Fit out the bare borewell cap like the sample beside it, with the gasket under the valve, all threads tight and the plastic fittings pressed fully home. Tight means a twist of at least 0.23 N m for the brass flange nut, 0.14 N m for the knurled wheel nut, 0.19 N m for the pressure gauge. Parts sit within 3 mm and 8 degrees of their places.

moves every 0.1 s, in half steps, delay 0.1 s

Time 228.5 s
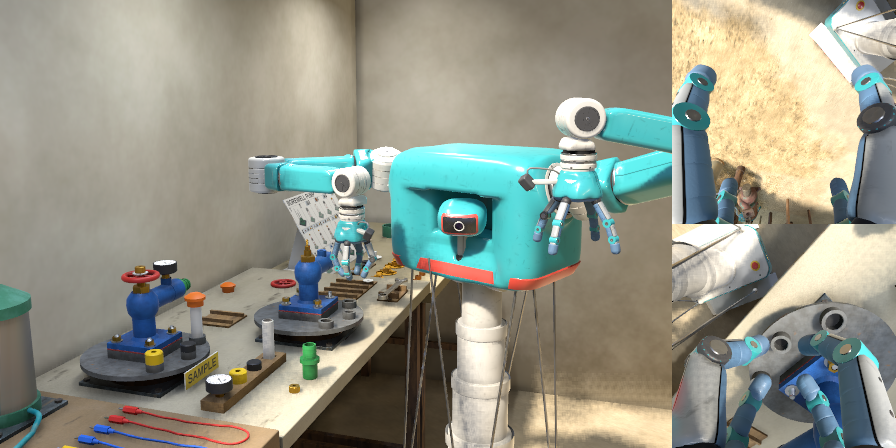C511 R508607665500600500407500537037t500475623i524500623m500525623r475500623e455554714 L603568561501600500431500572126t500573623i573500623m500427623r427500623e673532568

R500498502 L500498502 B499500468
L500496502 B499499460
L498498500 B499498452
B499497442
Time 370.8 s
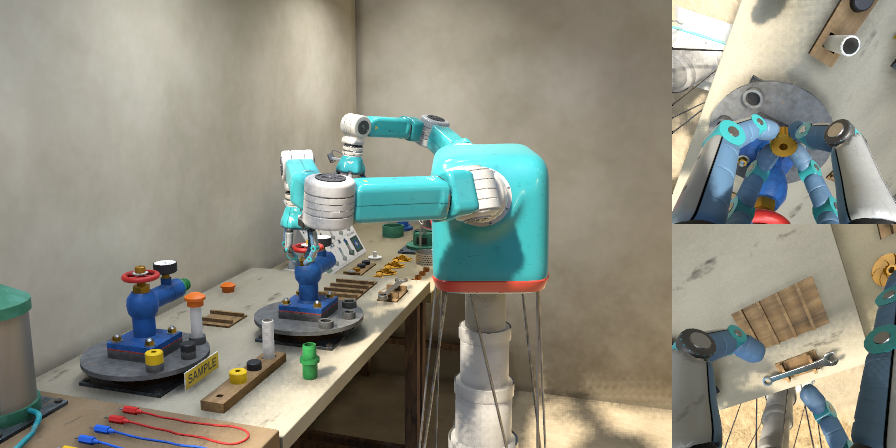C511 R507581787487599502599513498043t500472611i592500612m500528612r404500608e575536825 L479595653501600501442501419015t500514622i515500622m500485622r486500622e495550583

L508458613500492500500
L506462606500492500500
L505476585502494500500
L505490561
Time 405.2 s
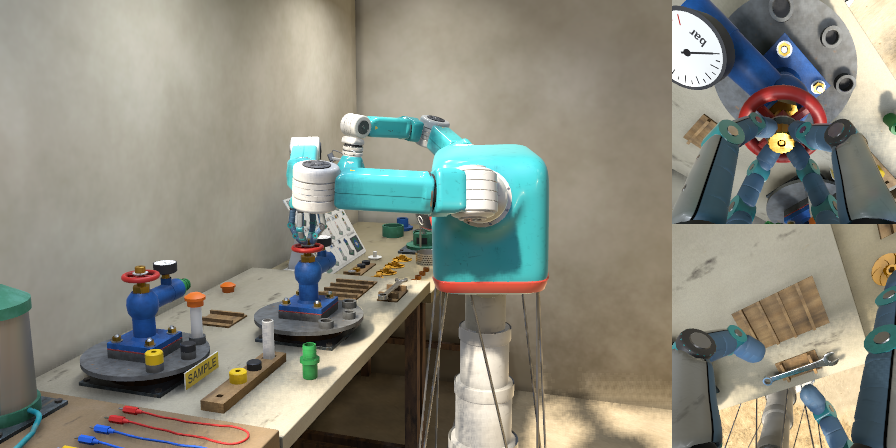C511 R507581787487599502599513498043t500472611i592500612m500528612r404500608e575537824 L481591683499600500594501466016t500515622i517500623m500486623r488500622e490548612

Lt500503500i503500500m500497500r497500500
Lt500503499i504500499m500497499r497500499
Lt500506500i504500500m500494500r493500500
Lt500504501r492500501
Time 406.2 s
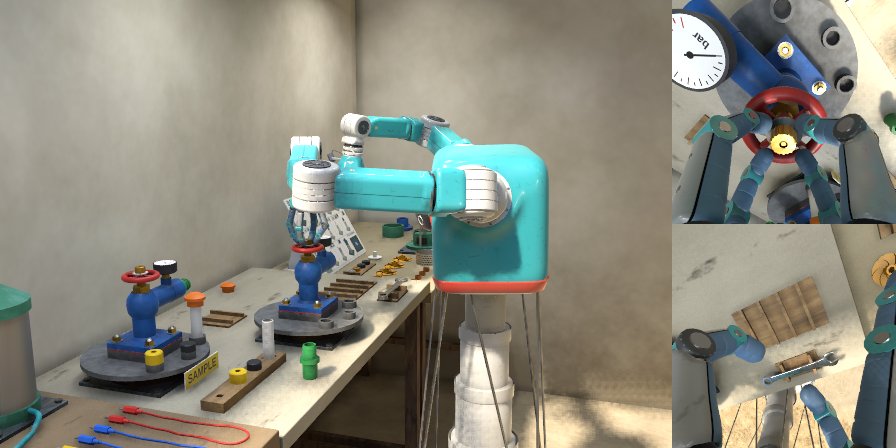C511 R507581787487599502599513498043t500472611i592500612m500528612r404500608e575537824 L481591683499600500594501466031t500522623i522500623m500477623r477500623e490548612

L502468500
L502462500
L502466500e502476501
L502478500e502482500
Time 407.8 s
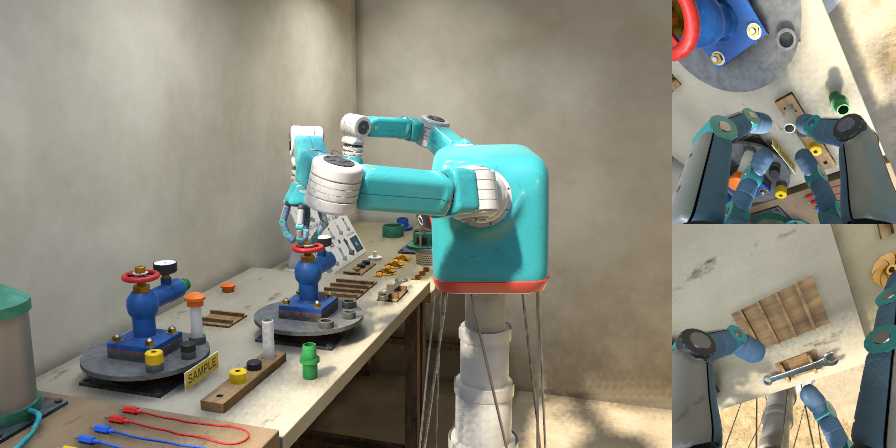C511 R507581787487599502599513498043t500472611i592500612m500528612r404500608e575537824 L480582643493600501599507490031t500522623i522500623m500477623r477500623e501542573

L498494370503476503500
L498494370503478503500e599480411
L500496378503480505500e601474427
L500496403501482504500e584476448
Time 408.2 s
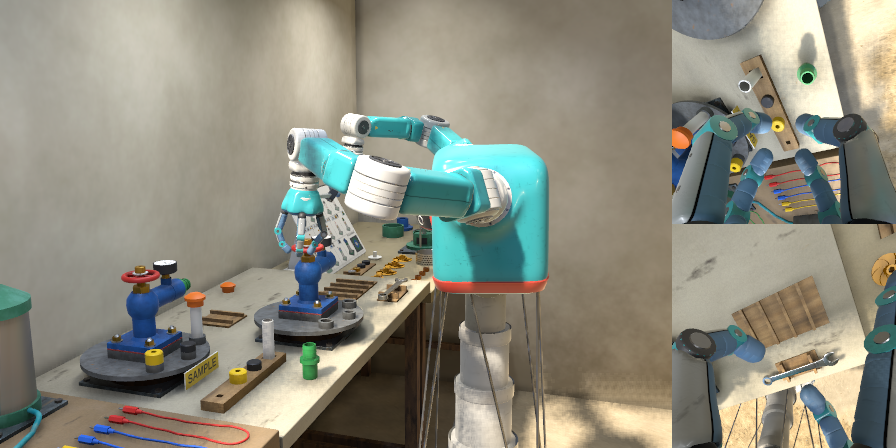C511 R507581787487599502599513498043t500472611i592500612m500528612r404500608e575536824 L480582615489599502599511508031t500522623i522500623m500477623r477500623e520540551

L499496432500486502500
L499496463
hold
hold
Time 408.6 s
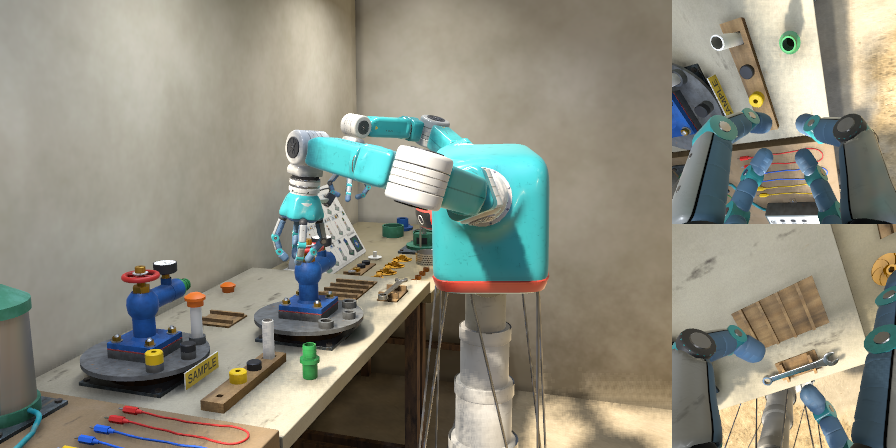C511 R508581787487599502599513498043t500472611i592500612m500528612r404500608e575536825 L480581599487599502598512517031t500522623i522500623m500477623r477500623e534536544

hold
hold
hold
B500499505
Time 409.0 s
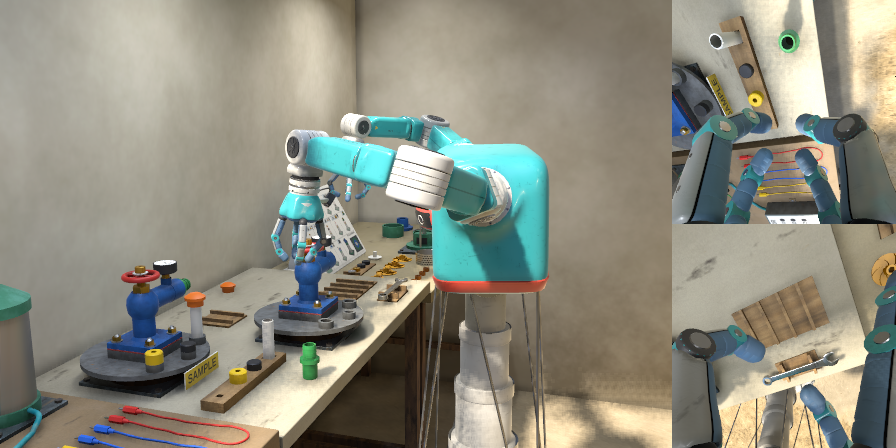C511 R508581787487599502599513498043t500472611i592500612m500528612r404500608e575536825 L480581599487599502598512517031t500522623i522500623m500477623r477500623e534536544

B499499515
B499499527
R503496497 L505498497 B498500537
L503498497 B498501546
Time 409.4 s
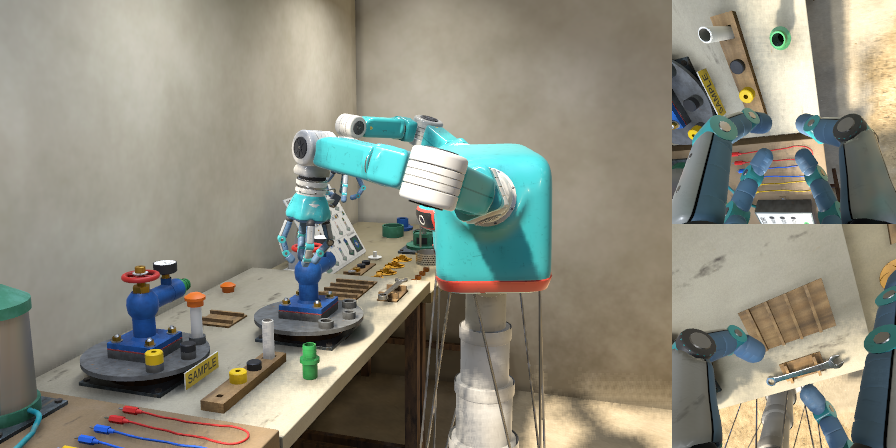C511 R503581783487599501599513503043t500472611i592500612m500528612r404500608e570536824 L485581594487599501597513522031t500522623i522500623m500477623r477500623e539536542

R498498499 L500498498 B498502555
B498503562
R500498498 L500498498 B497505570
B497506575
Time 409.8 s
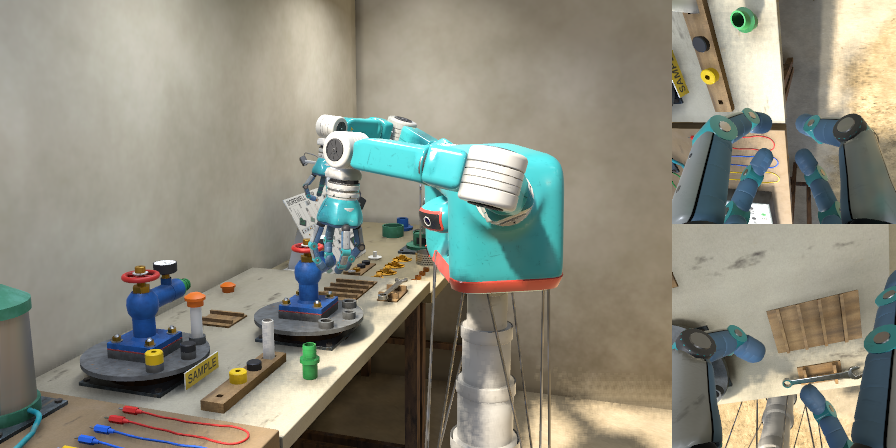C511 R488581769487599499597513519043t500472611i592500612m500528612r404500608e549536821 L501581579487599499592512538031t500522623i522500623m500477623r477500623e562536537

R500498498 L502498500 B497509579
B497510583
B497512584
B497514583
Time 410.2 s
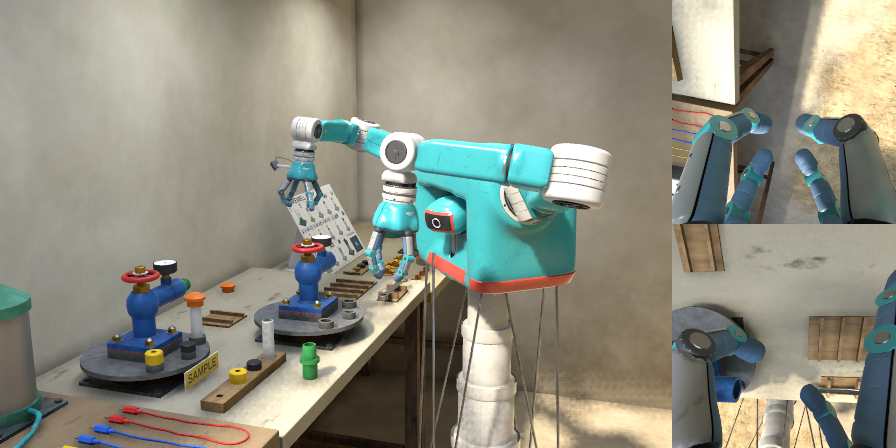C511 R472581746487599496591513540043t500472611i592500612m500528612r404500608e520537810 L527581564487599496581512557031t500522623i522500623m500477623r477500623e595536537

L502498500 B498516582
B498518579
B499520572
B499522562
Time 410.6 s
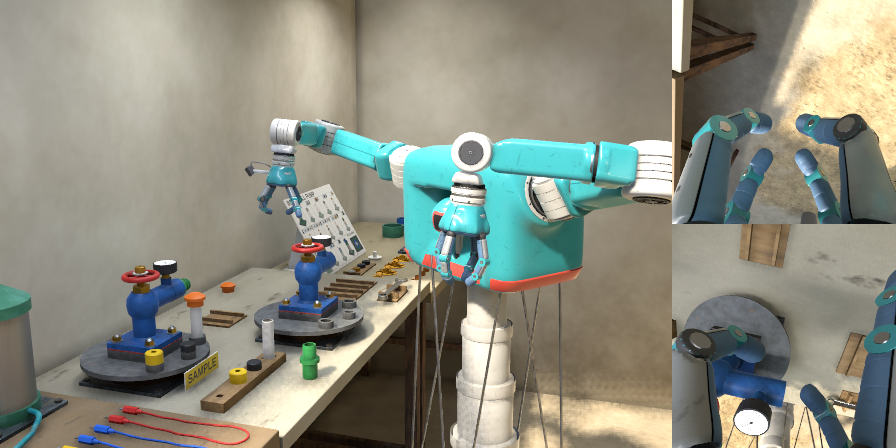C511 R460581719489599493579513560043t500472611i592500612m500528612r404500608e492537793 L555581554489599493566512574031t500522623i522500623m500477623r477500623e628536543

B499524551
R500498502 L498498500 B498526541
B498527533
B498528525
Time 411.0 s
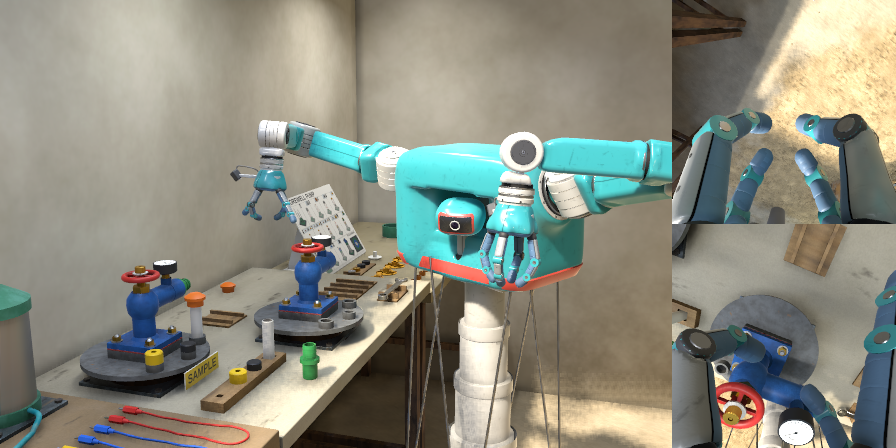C511 R455581701490599492569513571043t500472611i592500612m500528612r404500608e475537777 L573582552490599492555512583031t500522623i522500623m500477623r477500623e649536552

L500496500 B499530514
R500498502
hold
hold
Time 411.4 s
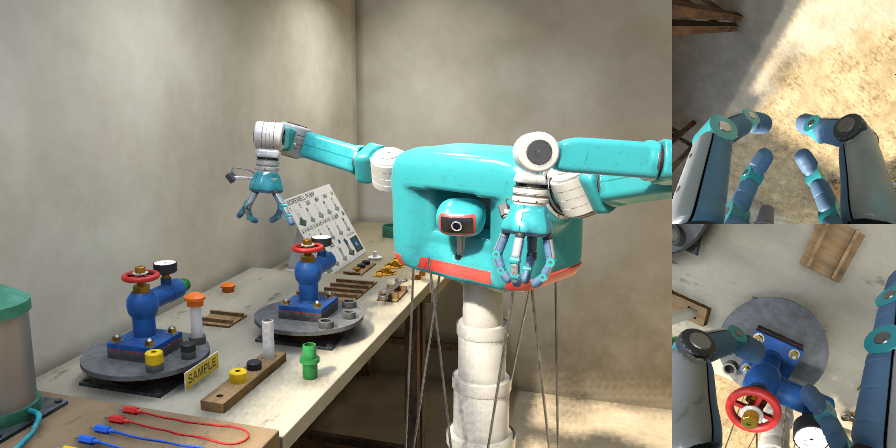C511 R454581695490599492566513574043t500472611i592500612m500528612r404500608e469537770 L578581551490599492551512585031t500522623i522500623m500477623r477500623e655536556

L500498502
hold
hold
hold
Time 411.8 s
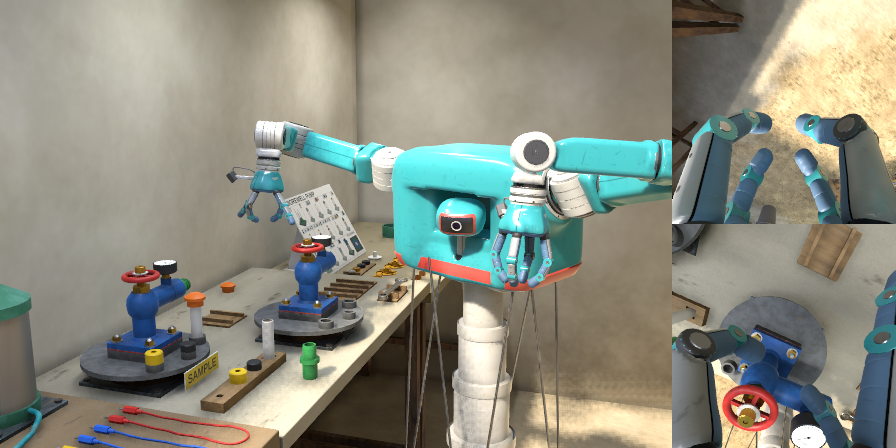C511 R454581696490599491567513573043t500472611i592500612m500528612r404500608e470536772 L577581551490599491552512585031t500522623i522500623m500477623r477500623e654536555

B500500500
Rt500496504i501500499m500504504r503500503
Rt500484511i494500504m500517511r510500508
R501496498t500467513i486500509m500533513r518500512 L507498502
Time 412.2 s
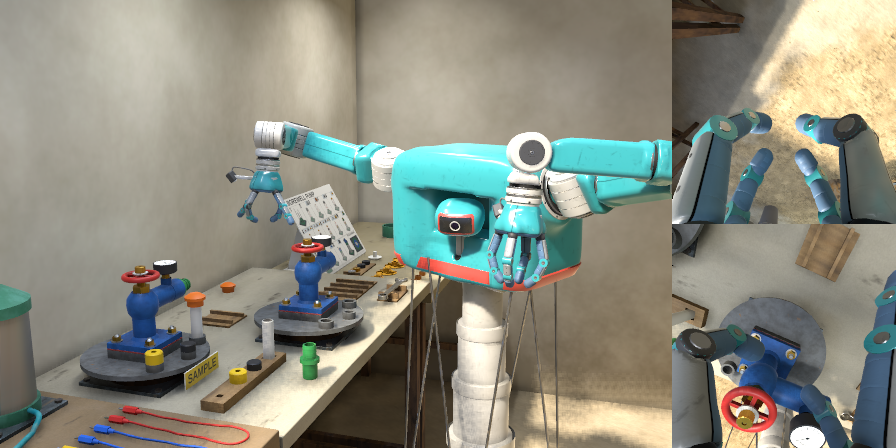C511 R454582696490599492567513573047t500470613i591500613m500530614r405500609e471536772 L575582550490599492552512584031t500522623i522500623m500477623r477500623e652536554

Rt500463508i483500509m500539507r521500512 L511496503
Rt500471501i488500505m500530501r516500508
Rt500484498
Ri499500499 L498498500
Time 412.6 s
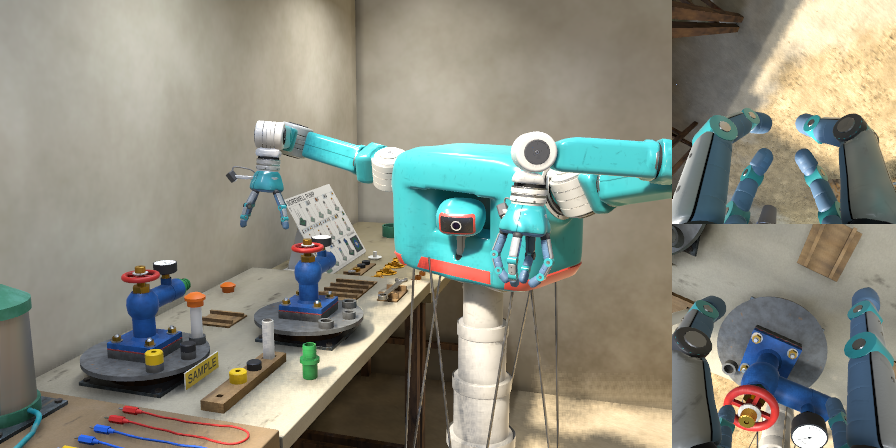C511 R454581696490599491567513573124t500432624i573500624m500569624r425500622e470537771 L577581551490599491552512585031t500522623i522500623m500477623r477500623e654536555

R503498503
R503496503t500503500i498500500m500496500r505500501 L500496502
R502482501t500513500i489500500m500488500r513500500 L498496500
R504464493i488500500m500488500r513500500
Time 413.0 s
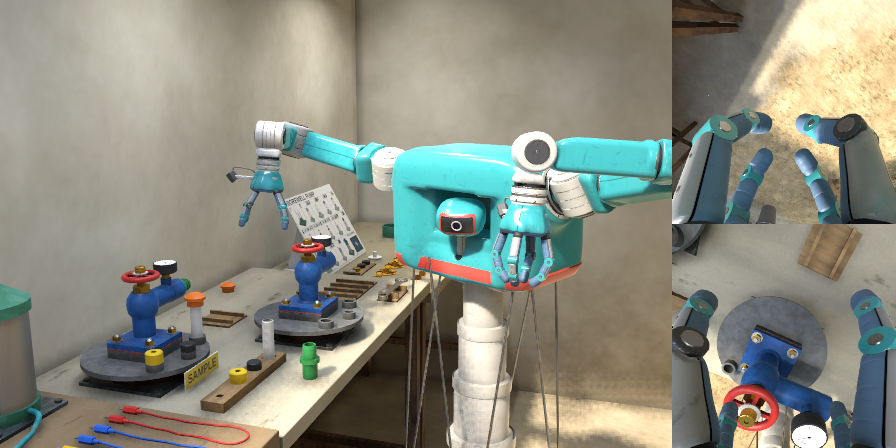C511 R454581696490599491567513573126t500430623i571500623m500570623r429500623e470537771 L577581551490599491552512585031t500522623i522500623m500477623r477500623e654536555

R512462472t500510500i489500500m500489500r511500500
R519474454501498498500t500506500i490500500m500489500r511500500
R525496434t500505500i489500500m500488500r512500500
R528516421503498497500t500505500i489500500m500489500r512500500
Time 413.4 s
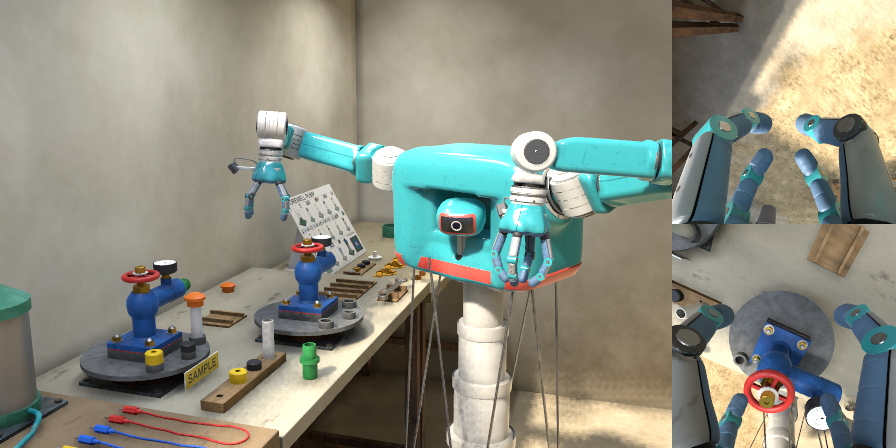C511 R457575688491599492566512574099t500443624i557500624m500555623r445500623e467537765 L577581551490599491552513585031t500522623i522500623m500477623r477500623e654536555

R529530417t500505500i489500500m500489500r511500500
R530538416501498498500t500507500i489500500m500488500r512500500 L500498502
R531542418501496498500t500508500i489500500m500488500r512500500
R530544420503496497500t500509500i488500500m500488500r512500500
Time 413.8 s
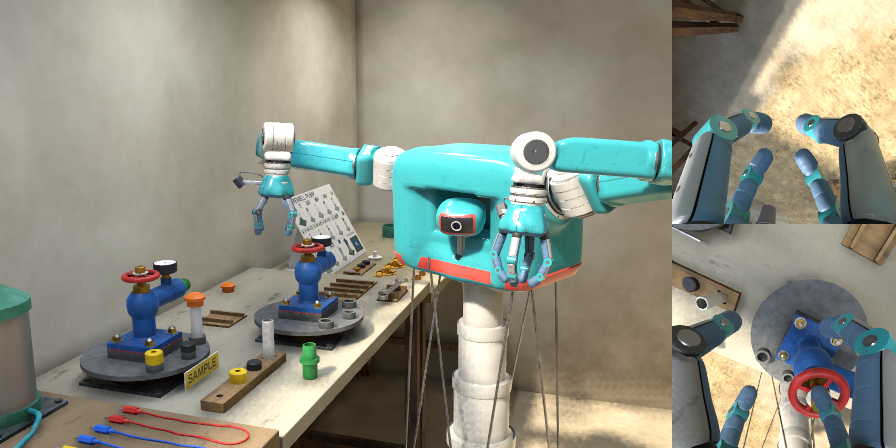C511 R463582670493600494565509575079t500450624i544500624m500542623r458500623e460542746 L577581551490599491552512585031t500522623i522500623m500477623r477500623e654536555

R530546420503498497500t500509500i489500500m500495500r505500500
R530544420501498498500t500510500i494500500m500495500r505500500
R530544420501496498500t500512500i496500500m500497500
R530544420501496498500t500503499i494500498m500492498r507500498
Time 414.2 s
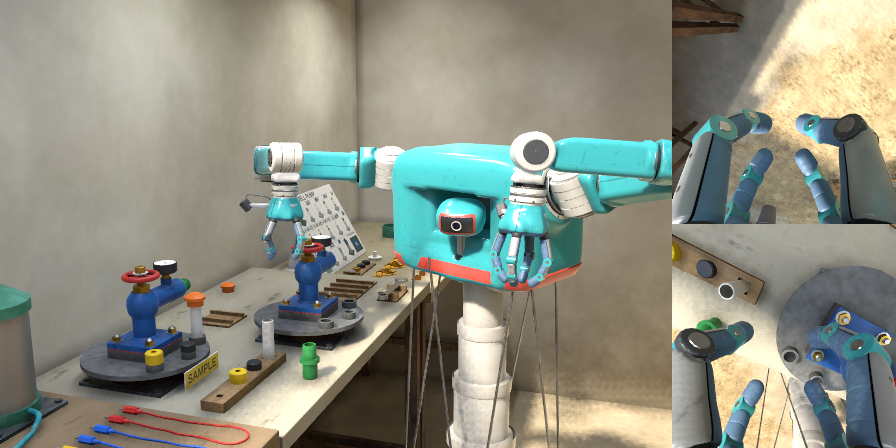C511 R470594651496600497563505577057t500463624i533500624m500533623r467500623e458550722 L577581551490599491552513585031t500522623i522500623m500477623r477500623e654536555

R529544418501498498500t500502500i498500500m500498500r501500500
R529544418501498498500t500503499i497500499m500497499r503500499
R530544420501496498500t500508499i493500499m500494499r506500499
R530546422501496498500t500501500i500500499m500501500r500500501
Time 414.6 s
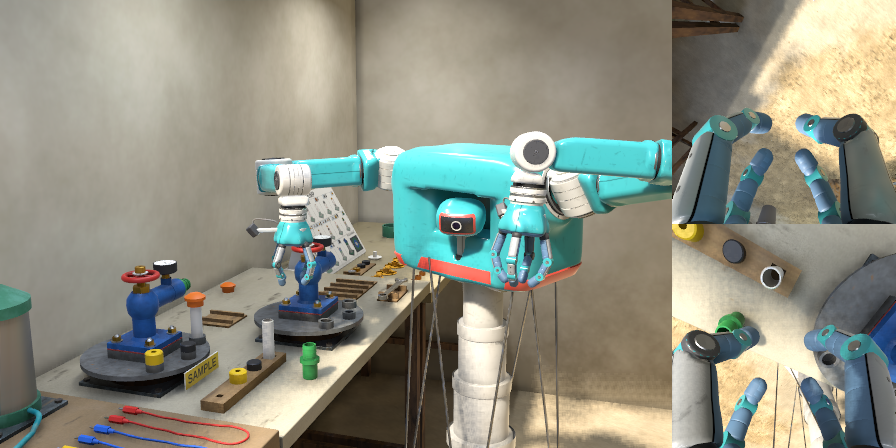C511 R476603635498600498562503578051t500466623i530500623m500530623r470500623e461554709 L577581551490599491552512585031t500522623i522500623m500477623r477500623e654536555

R529548425501498498500t500501501i502500501m500503501r497500501
R528548429501498498500t500499501i505500501
R520548448i503500501r497500500
R513550468m500501500r499500500
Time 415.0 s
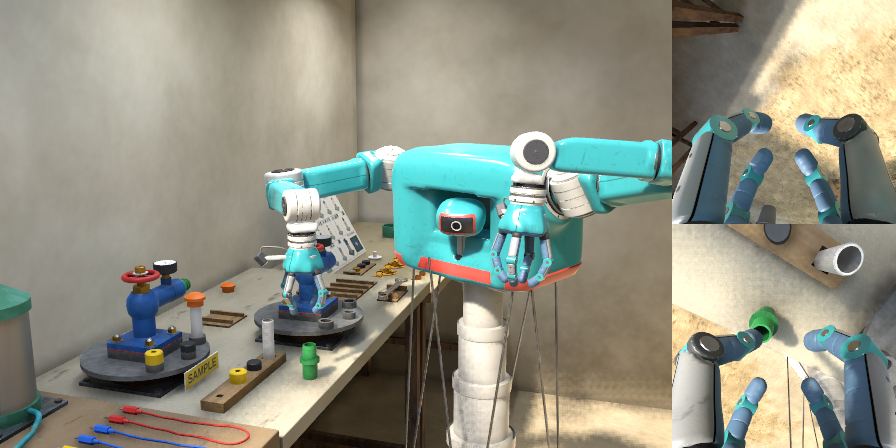C511 R481614619500600500560500580050t500468623i531500623m500531623r469500623e469560692 L577581551490599491552512585031t500522623i522500623m500477623r477500623e654536555

R507546486500500500500
R503538497
R500522500
hold
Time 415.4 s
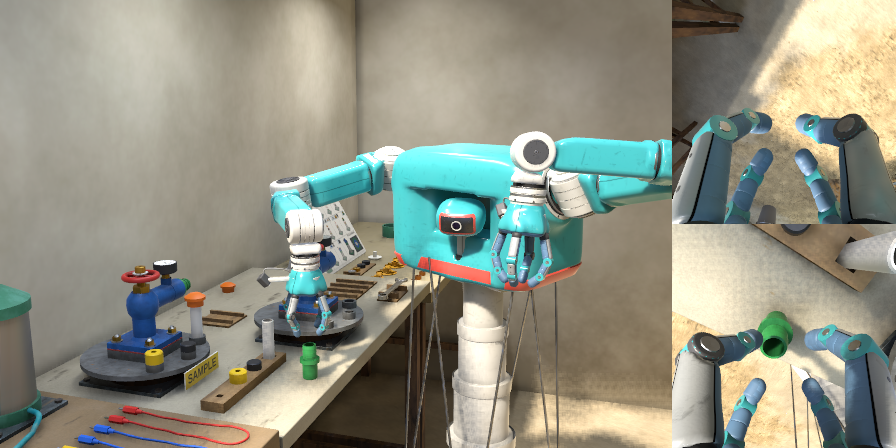C511 R482623616500600500560500580050t500468623i531500623m500532623r468500623e472565687 L577581551490599491552512585031t500522623i522500623m500477623r477500623e654536555

hold
hold
R505514495
R507532488
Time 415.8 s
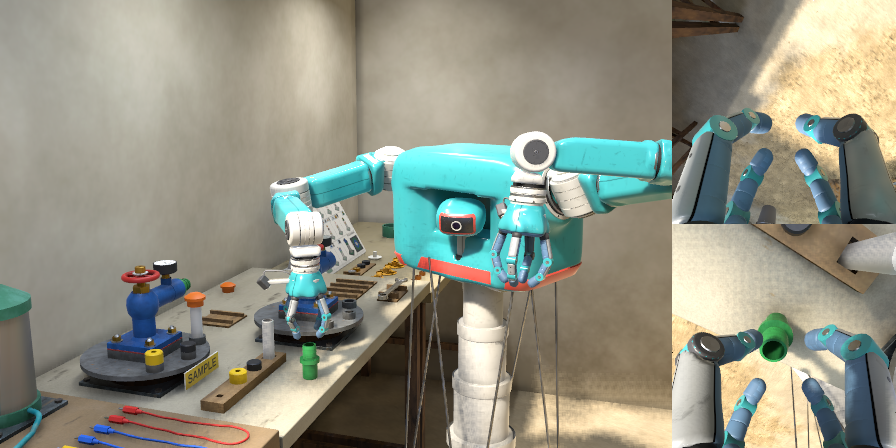C511 R482624616500600500560500580050t500468623i531500623m500532623r468500623e472566687 L577581551490599491552512585031t500522623i522500623m500477623r477500623e654536555

R507542488
R503540495
R500530500
R502518500
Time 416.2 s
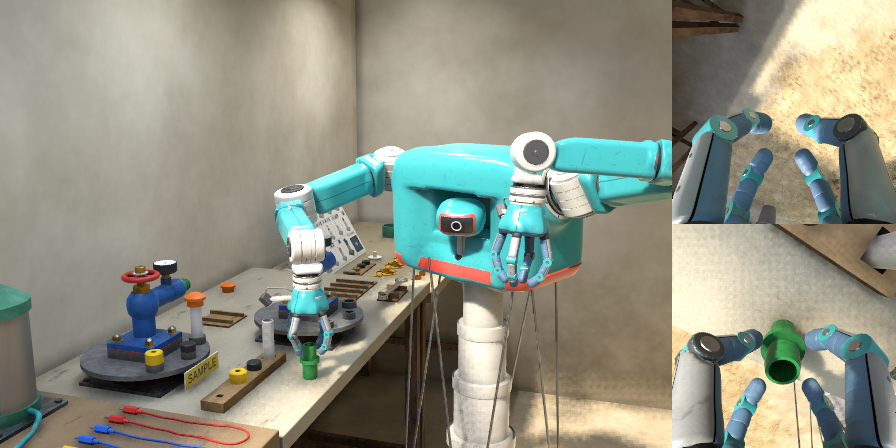C511 R483633614500600500560500580050t500468623i531500623m500532623r468500623e475570685 L577581551490599492552512585031t500522623i522500623m500477623r477500623e654536555

R502508500
hold
hold
hold
Rt500505500i495500500m500496500r504500500
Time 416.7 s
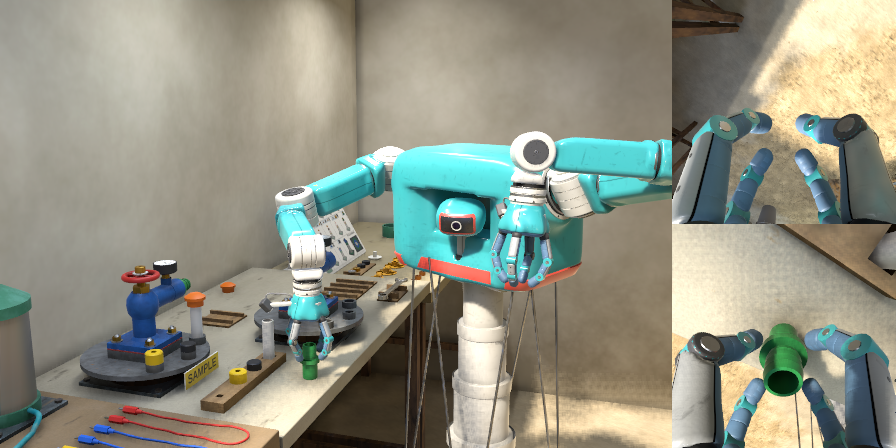C511 R483635614500600500560500580050t500468623i531500623m500532623r468500623e476572685 L577581551490599491552512585031t500522623i522500623m500477623r477500623e654536555

Rt500513500i488500500m500488500r512500500
Rt500513500i488500500m500488500r512500500
Rt500513500i487500500m500488500r513500500
Rt500506500i494500500m500489500r511500500
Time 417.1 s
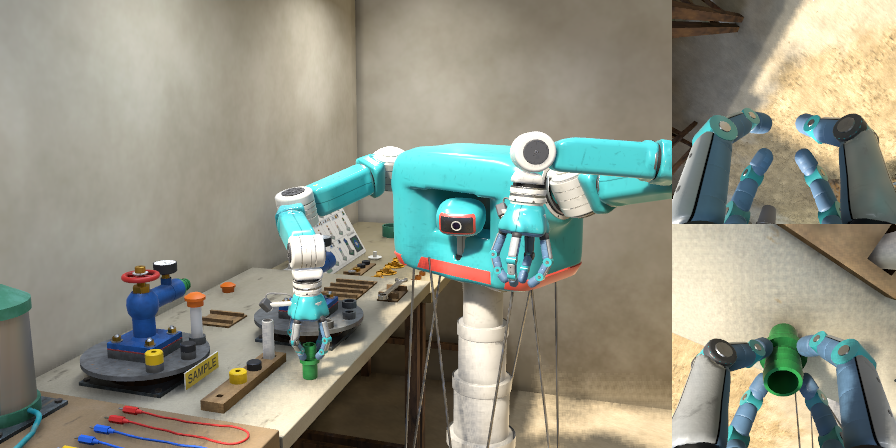C511 R483635614500600500560500580029t500480624i522500624m500522623r478500624e476572685 L577581551490599491552512585031t500522623i522500623m500477623r477500623e654536555

Rt500502500i494500500m500499500r506500500
Rt500508496i489500495m500489495r510500495
Rt500521487i472500482m500472482r527500482
Rt500529480i462500469m500462470r537500469
